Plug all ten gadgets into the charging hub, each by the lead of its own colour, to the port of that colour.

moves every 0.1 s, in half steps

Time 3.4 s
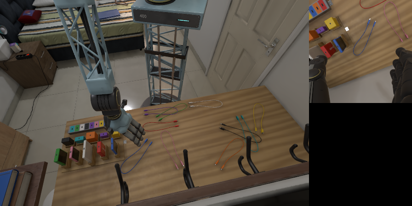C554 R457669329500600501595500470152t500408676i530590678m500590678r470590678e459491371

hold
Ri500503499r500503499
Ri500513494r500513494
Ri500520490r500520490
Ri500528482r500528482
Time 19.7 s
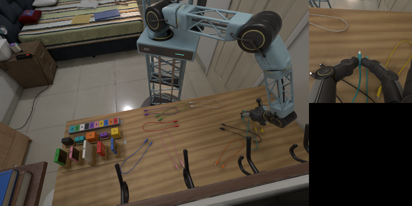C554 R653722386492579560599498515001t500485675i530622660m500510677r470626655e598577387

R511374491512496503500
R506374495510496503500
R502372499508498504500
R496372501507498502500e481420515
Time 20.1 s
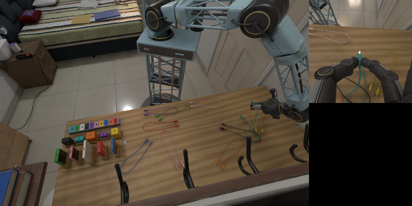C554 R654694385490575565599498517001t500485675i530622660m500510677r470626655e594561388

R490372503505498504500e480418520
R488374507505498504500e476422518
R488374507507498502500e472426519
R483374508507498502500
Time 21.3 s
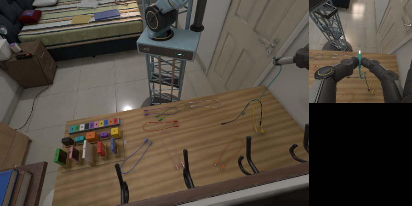C554 R642613390486570570598500520001t500485675i530622660m500510677r470626655e570511405

R430398514502500503500e445436537
R410418514504500505500e438438538
R394438514504498505500e435442537
R384464514502498506500
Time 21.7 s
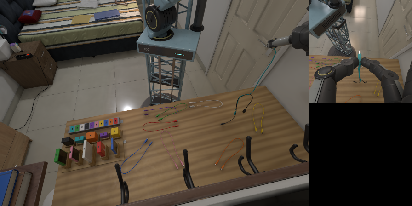C554 R624595393485569571598501520001t500485675i530622660m500510677r470626655e557497414

R379486513501498507500
R376506513501498507500
R383516509499498508500
R425514505
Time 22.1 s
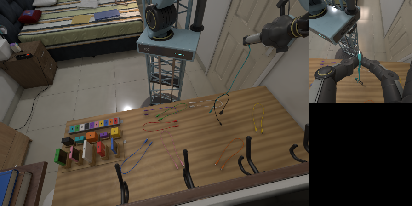C554 R598594396481568571598506520001t500485675i530622660m500510677r470626655e543488421

hold
hold
hold
hold
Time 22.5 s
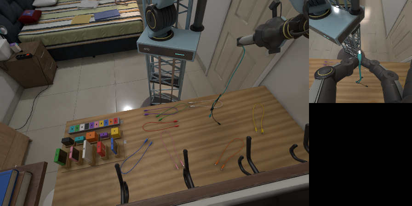C554 R595595396480568570598507521001t500485675i530622660m500510677r470626655e542487421

hold
hold
R500500500
hold
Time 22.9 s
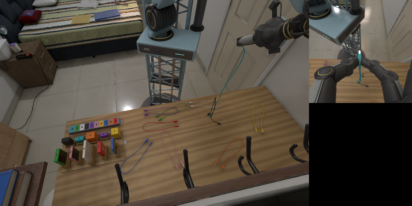C554 R595595396480568570598507521001t500485675i530622660m500510677r470626655e542487421

hold
hold
hold
hold
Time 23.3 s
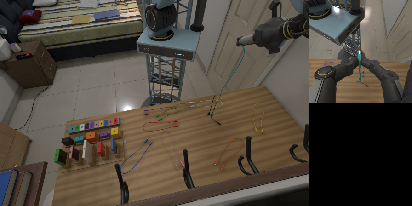C554 R595595396480568570598507521001t500485675i530622660m500510677r470626655e542487421

hold
hold
hold
hold
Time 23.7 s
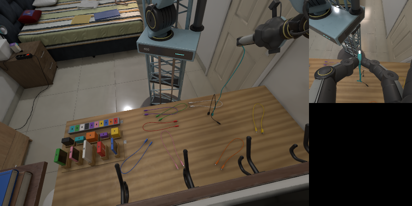C554 R595595396480568570598507521001t500485675i530622660m500510677r470626655e542487421

hold
hold
hold
hold
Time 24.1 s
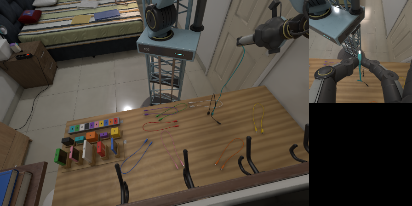C554 R595595396480568570598507521001t500485675i530622660m500510677r470626655e542487421

hold
hold
hold
hold
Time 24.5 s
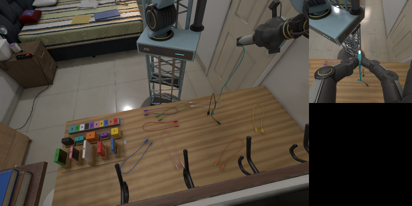C554 R595595396480568570598507521001t500485675i530622660m500510677r470626655e542487421

hold
hold
hold
hold
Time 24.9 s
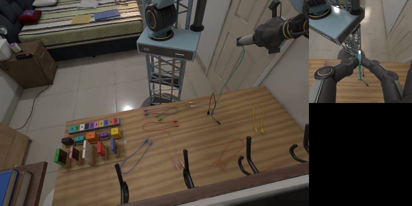C554 R595595396480568570598507521001t500485675i530622660m500510677r470626655e542487421

hold
hold
hold
hold
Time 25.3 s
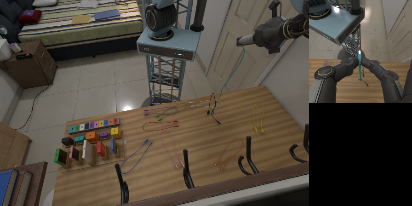C554 R595595396480568570598507521001t500485675i530622660m500510677r470626655e542487421

hold
hold
hold
hold
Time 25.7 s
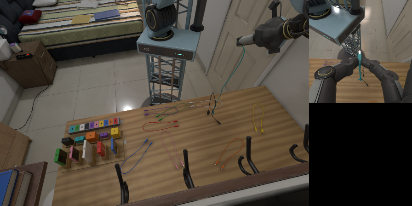C554 R595595396480568570598507521001t500485675i530622660m500510677r470626655e542487421

hold
hold
hold
hold
